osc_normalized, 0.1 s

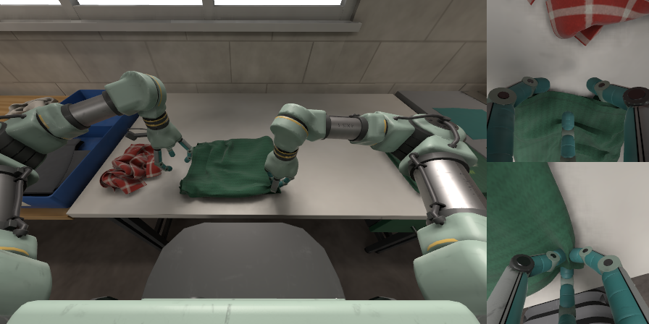R 399 -107 844, 0 0 -100, -80 -60 0, 4, tips 0 -10 145, 9 4 146, -9 4 147. L 474 232 883, 0 0 -100, 81 59 0, 54, tips 0 36 147, 30 -17 147, -30 -17 147. Base. Head 0 49. Camera 104 1 1297, 66 0 -75, 0 -100 0

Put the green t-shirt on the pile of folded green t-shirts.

[0.000, 0.000, 0.000, 0.000, 0.000, 0.000, 0.37, 0.000, 0.000, 0.000, 0.000, 0.000, 0.000, 0.000, 0.000, 0.000, 0.042, -0.097, 0.047, 0.000, 0.000, 0.000, 0.36, 0.000, -0.009, -0.001, -0.006, 0.004, -0.001, 0.011, 0.007, -0.004, 0.000, 0.000, 0.000, 0.000, 0.000]
